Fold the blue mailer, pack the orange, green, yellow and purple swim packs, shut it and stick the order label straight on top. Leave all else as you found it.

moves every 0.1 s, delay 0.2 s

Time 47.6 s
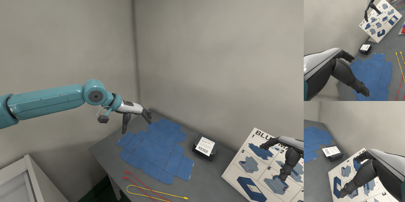C531 R611604317481598505527500596096t515488623i521606624m504606625e637561222 L488591347509599504411510456096t515512623i521394624m504394625e400546299 E508531

R457511545500497511500e479529549
R447506547499494508500e474522555
R438498547499491505500e470512560
R431491545500489502500e466502561 L500500500
R428486542501488499500e463493560
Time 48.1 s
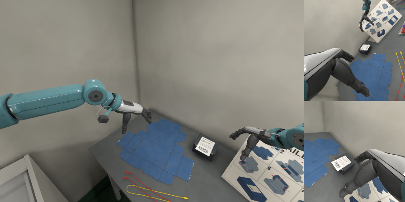C531 R592610338462592503523507597096t515488623i521606624m504606625e627578245 L488591347509600504411510456096t515512623i521394624m504394625e400546299 E508531

R428481537501487496500e461484557
R431478531502487492500e459477552
R436476525503487489500e459472545
R443477519504488487500e461469537
R451478515504490486500e463469530
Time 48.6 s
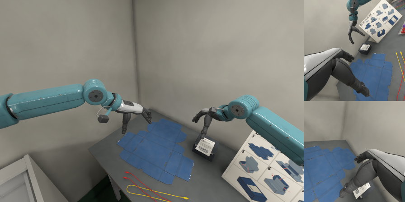C531 R556603359466594494501507600096t515488623i521606624m504606625e608572276 L488591347509600504411510456096t515512623i521394624m504394625e400546299 E508531

R460479512504492486500e466470523
R468481509505493487500e471474517
R476484507505494489500e477478512
R483488505504496491500e482483508
R490492503502498494500e488489504
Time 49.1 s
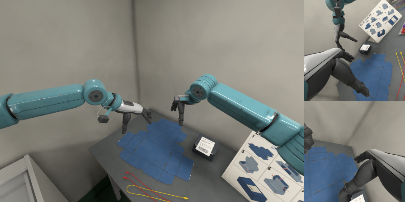C531 R533592367491599496485502599096t515488623i521606624m504606625e589557291 L488591347509599504411510456096t515512623i521394624m504394625e400546299 E508531

R495496501e495495501
hold
hold
hold
hold
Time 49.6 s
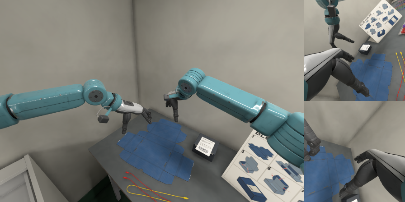C531 R528588369500600500481500598096t515488623i521606624m504606625e583552293 L488591347509599504411510456096t515512623i521394624m504394625e400546299 E508531

hold
R500503501e500506500 L500503500e500507500
R500508501e499516501 L500508501e499518501
R500514501e499524502 L500514501e499526502
R500519501e500529503 L500519501e499531502
R500523500e500534503 L500523500e499535503
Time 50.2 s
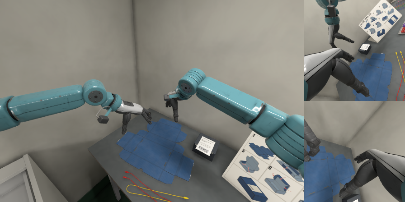C531 R528588369500600499481500598096t515488623i521606624m504606625e583553293 L488591346509599504411510456096t515512623i521394624m504394625e400548299 E508531

R500527500e500537503 L500527500e499538503
R500529500e500536503 L500529501e500537503
R500525500e501531503 L500525500e499531503
R500521500e501528504 L500521500e499528503
R500521500e501528504 L500521500e499528504
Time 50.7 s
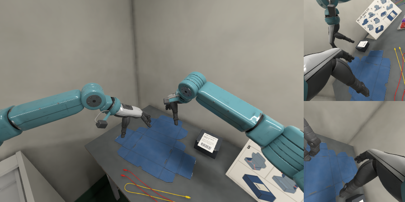C531 R527591365500600499481500598096t515488623i521606624m504606625e583559291 L488593343509600504411510456096t515512623i521394624m504394625e399554296 E508531

R500523501e501529505 L500522500e499529504
R500523501e501529505 L500523500e499529504
R500523500e501529505 L500523500e499529504
R500523500e501529505 L500522500e500528504
R500521500e501528505 L500521500e500527504
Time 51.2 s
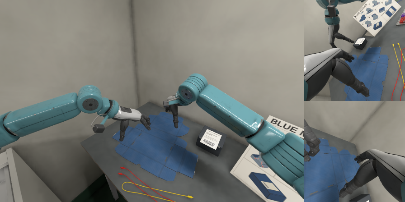C531 R527590361500600499481500598096t515488623i521606624m504606625e583562289 L487593339509599504411510456096t515512623i521394624m504394625e398557294 E508531

R500521500e501528505 L500521500499500500500e500527504
R500520500e501527505 L501520500e500526505
R500520500e500527506 L501520500e499526505
R500521500e500528506 L500521500e499527504
R500521500e500528506 L500521500e499527504
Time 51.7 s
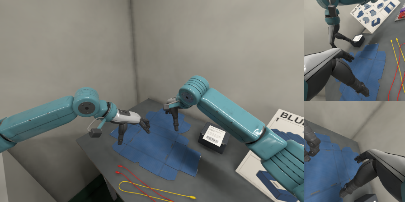C531 R526590356500600500481500598096t515488623i521606624m504606625e583566287 L487593334509600504411510456096t515512623i521394624m504394625e397560292 E508531

R500520500e500528506 L500520500e499527504
R500520499e500528506 L500520500e499527504
R500520499e499528506 L500520500e499527504
R500518500e498528506 L500518500501500500500e499527504
R500514500e498526507 L500515499e500526505
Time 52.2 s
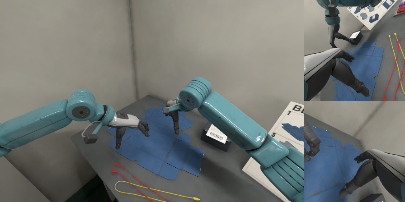C531 R526590352500600500481500598096t515488623i521606624m504606625e582571285 L486592330509600504411510456096t515512623i521394624m504394625e396564289 E508531

R500509499e497521507 L500510499e500522505
Re497513504 Le501514503
hold
hold
hold
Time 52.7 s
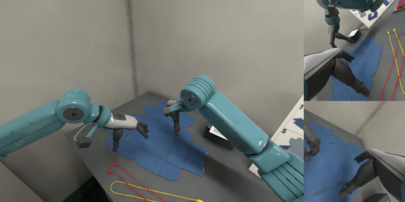C531 R525586347500600500481500598096t515488623i521606624m504606625e581573284 L485589325509599505411510456096t515512623i521394624m504394625e395566287 E508531

hold
hold
hold
Le495488500
Le492477500
Le491473500
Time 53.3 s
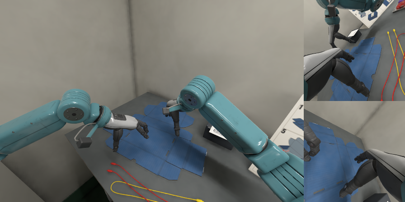C531 R525587347500600500481500598096t515488623i521606624m504606625e580573284 L485589325509599504411510456096t515512623i521394624m504394625e396567287 E508531

Le493475500
Le494475500
Le495475499
Le496476499
Le497477499
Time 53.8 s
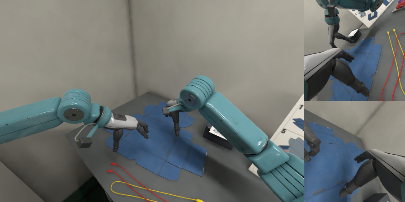C531 R525587347500600499481501598096t515488623i521606624m504606625e580573284 L485590325509599505411510456096t515512623i521394624m504394625e392554287 E508531

Le498478499
hold
hold
hold
hold
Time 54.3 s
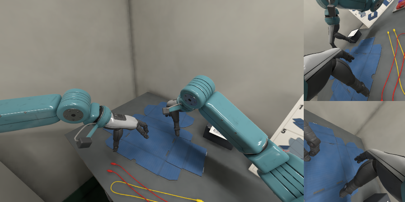C531 R525587347500600500481500598096t515488623i521606624m504606625e580573284 L485589325509599505411510456096t515512623i521394624m504394625e391543287 E508531

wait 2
Li499500500m500508500
Li497500500m500530494
Li495500500m501553474
Li495500500m502551453
Lm501530457
Lm501509476
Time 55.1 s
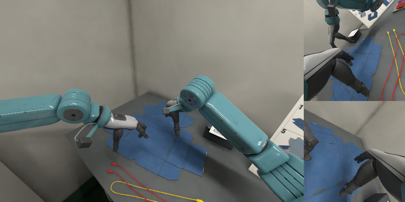C531 R525587347500600499481500598096t515488623i521606624m504606625e580573284 L485590325509599504411510456086t515512623i518395624m505427618e391543287 E508531

Lm501501492
hold
hold
Lm500501499
hold
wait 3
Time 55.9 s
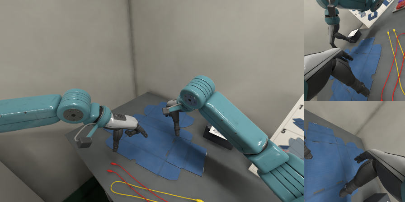C531 R525587347500600499481500598096t515488623i521606624m504606625e580573284 L485590325509599504411510456072t515512623i515395624m506457574e391543287 E508531

hold
R499502500 L500502500i500502501
R498513501501498500500t500506501i500494501m500494500 L500512499t500494502i500511502
R496526503501497500500t500511501i500489501m500488500 L499521499t500489501i500517499
R494531505500496500500t500511501i500488501m500488500 L499517500t500489501i500514497
R493528506500495500500t500512500i500488500m500488500 L500507500t500489499i500510490
R493526506500494500500t500503500i500499500m500499500 Lt500491496i500506491
R493524506501494500500t500510500i500495500m500497500 Lt500489489i500504492
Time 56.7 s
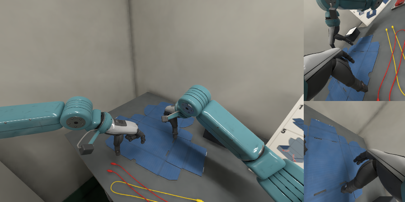C531 R523595348500600500477500597083t515498624i521595626m504596625e580577282 L485596325509599504411510456053t515502625i515411624m506457574e391546287 E508531

R496516504t500503500i500499500m500498500 Lt500489485i500504493
Rt500505500i500496500m500495500 Lt500492494i500504498
R500500500t500501500i500497500m500495500 Lt500491501i501511494m500500498
Rt500510500i500494500m500497500 Lt500500498i500500498m500500501
Rt501522498i500487499m500494499 Lt500498497i500501500m500499500
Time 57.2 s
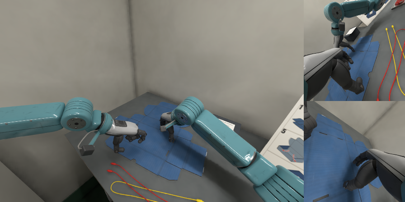C531 R521605350500600501470499596067t515507624i521588626m504589625e579581281 L485596325509599504411510456032t516486612i515420611m506457574e391546287 E508531

R500501500t500502500i500499500m500498500 Lt500503494i499495500m500500501
R500504500t500492500i500504500m500500501
R500506500499500500500m500502500
R500506500m500501500
R499505500
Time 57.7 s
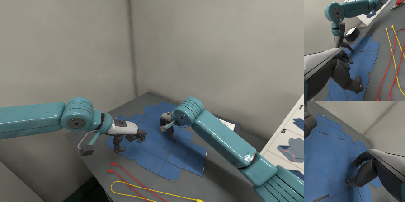C531 R521605350500600501471499596054t515515624i521583626m504585625e579581280 L485596325509599504411510456030t516484609i516422609m506457574e391546287 E508531

R500506500
R500506500t500499500
R500506500
R500500500
hold
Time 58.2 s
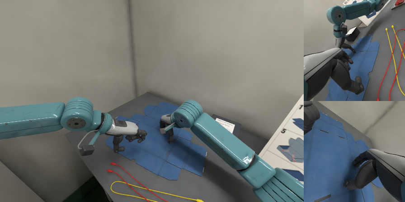C531 R521608351500600500470500596062t515509624i521585625m504585625e579583280 L485596325509599504411510456031t516485608i516421609m506457574e391546287 E508531

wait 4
R500501500
R500503500
R500506499m500501500
R501509499
R501512500
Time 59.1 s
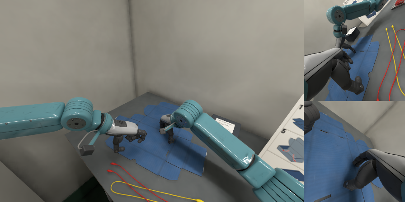C531 R521608351500600500471500596062t515508624i521585625m504585625e579583280 L485596325509599504411510456031t516485608i516421609m506457574e391546287 E508531

R501515500
R501517499
R501517499
Rm500502501
hold
Rt500502501
Ri501502500
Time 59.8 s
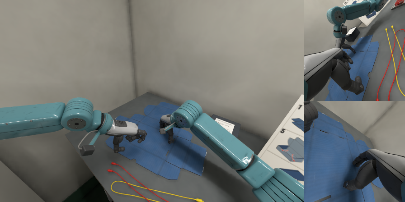C531 R520608351499600501470499596063t515507624i521585625m504585625e578583280 L485596325509599505411510456031t516485608i516421609m506457574e391546288 E508531

R501518499 L500511502
R501520499 L499528502
Rt501502500m500503501 L499537502
L500534502
Ri500501500 L500523502
Rt501503501
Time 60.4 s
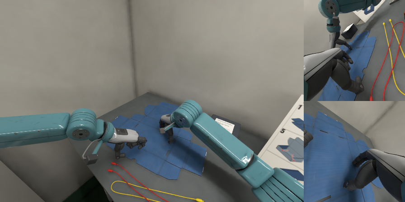C531 R520608351500600500471500596063t515507624i522585625m504584625e578583281 L485607325509599504411510456032t516485608i516421609m506457574e392551288 E508531

Rm501504502
R501521498t501504501
Ri499501500 L500501502500501500500
Rm501505501
Ri500499500
L500502502
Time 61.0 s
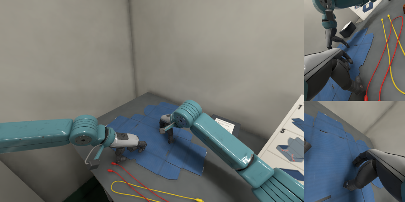C531 R520608351500600500471500596063t515507625i521586625m504585625e578583281 L485610325509599505411510457032t516485608i516421609m506457574e392553288 E508531

R501521499m501505502 L500505503
Rt501504500 L501507503500499500500
L501507503
L501506502
L501506504
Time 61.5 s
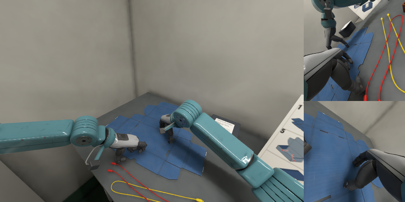C531 R520608351500600500471500596063t515507625i521586625m504585625e578583281 L485612325509599505411510456032t516485608i516421609m506457574e392554288 E508531

Rt502505500m500506502 L502506506
L502505508
L503505508
L502505507t499501501
Rt502505501 L502505506t498500501
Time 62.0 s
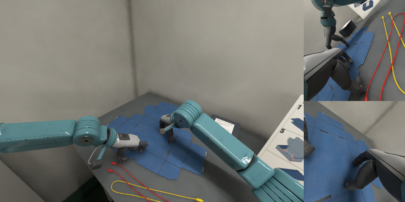C531 R520608352500600501471499596063t515508624i521585625m504585625e578583281 L486612327509599505411510456031t517485607i516421609m506457574e393554289 E508531

R501522499
Lt497499501
R501522500m501506501 Lt496498501
hold
Lt495498501
L500504505500501498500
L499501506501501497500t495497501
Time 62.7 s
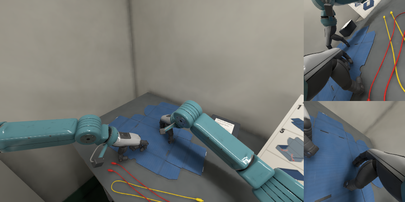C531 R521608352500600501471499596063t515508624i521585625m504586625e578583281 L486612328509600505411510456033t518487608i516421609m506457574e394554290 E508531

L498499507502500496500
Rt502504501 L498496506502500495500t494497500
L498493505503501492500t494496499
Rm501505502 L498489505505501489500
L499485506507500487500t496495498
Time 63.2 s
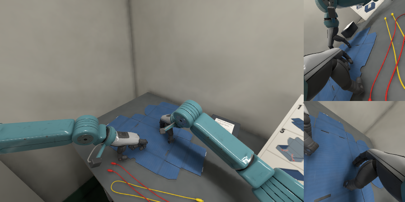C531 R521608351500600500471499596062t516508624i521585625m504586625e578583281 L486611328513599506411515456033t516487610i516421609m506457574e392555288 E508531

L500482507507499487500
Rt500503500 L501486507505499490500t498496498
L500495504502499495500t503501500
L500500502t504502500
Rt499503500 Lt503502500
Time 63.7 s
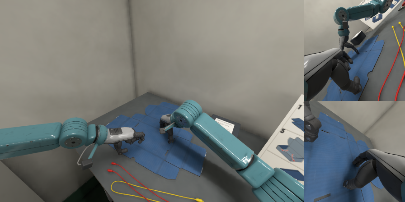C531 R521608352500600501471499596062t516509625i521585625m504586625e578583281 L486603330532593516417536458029t512483608i516421609m506457574e386556282 E508531

Rm501504501 Lt501502500
hold
hold
L500503503
Rt499502501 L500504505
Rt498502501m502504502
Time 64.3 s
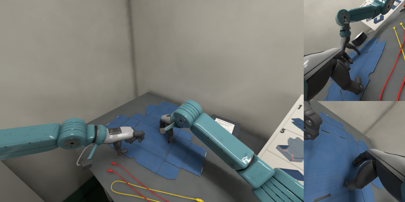C531 R521608352500600501471499596062t516508624i521585625m504586625e578583281 L486603330533593517417537458032t515486608i516421609m506457574e386556282 E508531

hold
hold
hold
Rt498502500 L500504499497502506500
L499506496494503512500
L498507495492503515500
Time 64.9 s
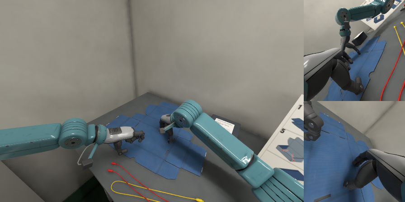C531 R521608352500600501471499596063t516508625i521585625m504586626e578583281 L486603331533593517417537458032t515486608i516421609m506457574e386556282 E508531

L497510495493502514500
Rm501503501 L498515497495502511500
L499518499497501507500
Rt498502500 L500514501
L500506501499500501500
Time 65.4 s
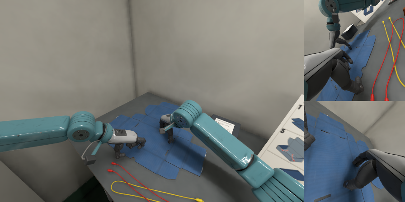C531 R520608352500600501471499596063t515508625i521585625m504586625e578583281 L484609327512599505410513459032t515486608i516421609m506457574e391553287 E508531

L501502502
L501501502
hold
hold
Rt497502500m501502501
L500501502
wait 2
L500503502
L500506502
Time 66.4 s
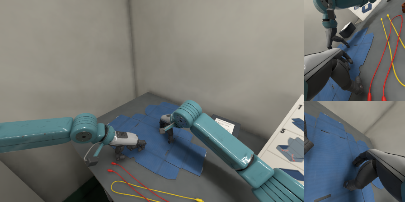C531 R520608352500600501471499596063t515508624i521585625m504586625e578583281 L484611327510599504409511459032t515486608i516421609m506457574e392554288 E508531

Rm500502501 L500508502
Rt497503501 L500507502
L500506503
Rm501501502 L501506504
L503506507t500500501
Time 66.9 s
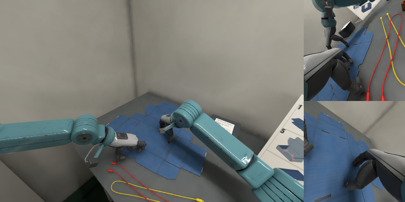C531 R520608352500600501471499596063t515508624i521585625m504586625e578583281 L484612327510599505409511459032t515486608i516421609m506457574e392555288 E508531

L505506510
Rt498502500 L505505510
hold
L503506506
Rm502500501 Lt496498501
